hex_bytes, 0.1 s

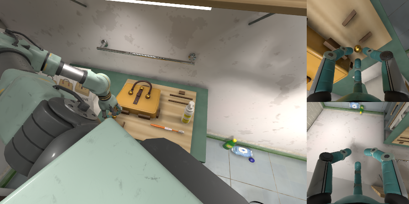R 527 270 62, 31 79 53, -76 -13 63, 38, tips 0 -27 147, 23 13 146, -23 13 146. L -231 642 403, 0 100 0, -46 0 -89, 28, tips 0 22 147, 19 -11 146, -19 -11 146. Base. Head 42 53. Camera 695, 0 80 60, 100 0 0

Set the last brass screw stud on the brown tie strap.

800800800800800800BBE8008008008008008008008008007FF801843800800800CD0800800800800800800800800800800800800800800
